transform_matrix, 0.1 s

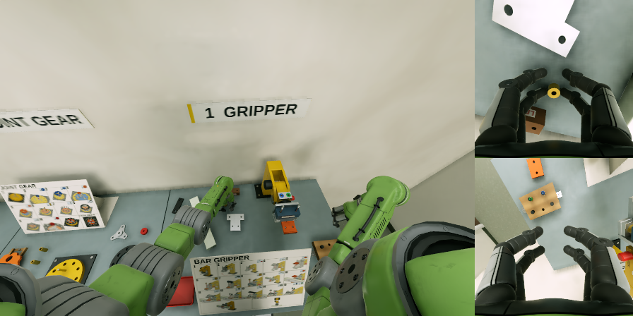R 300 -457 1021, 0 0 -100, 35 94 0, 32, tips 18 -24 147, 18 24 147, -18 24 147, -18 -24 146. L 529 21 757, 0 0 -100, -34 94 0, 22, tips 18 20 146, 18 -18 147, -18 -18 146, -18 18 147. Base. Camera 111 -9 1681, 65 -6 -76, -9 -100 0
right matrix: -0.937 0.349 -0.003 0.300 0.349 0.937 -0.001 -0.457 0.002 -0.002 -1.000 1.021; gripper: 0.032; thumb: 0.018 -0.024 0.147; index: 0.018 0.024 0.147; middle: -0.018 0.024 0.147; ring: -0.018 -0.024 0.146
left matrix: -0.940 -0.342 0.000 0.529 -0.342 0.940 -0.001 0.021 0.001 -0.001 -1.000 0.757; gripper: 0.022; thumb: 0.018 0.020 0.146; index: 0.018 -0.018 0.147; middle: -0.018 -0.018 0.146; ring: -0.018 0.018 0.147
base: 0.000 0.000 0.000

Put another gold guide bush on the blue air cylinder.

right matrix: -0.937 0.349 -0.002 0.300 0.349 0.937 0.000 -0.456 0.002 0.000 -1.000 1.021; middle: -0.018 0.024 0.146
left matrix: -0.940 -0.342 0.001 0.528 -0.342 0.940 -0.001 0.021 -0.001 -0.001 -1.000 0.757; gripper: 0.013; thumb: 0.018 0.016 0.146; index: 0.018 -0.012 0.147; middle: -0.018 -0.014 0.146; ring: -0.018 0.013 0.147
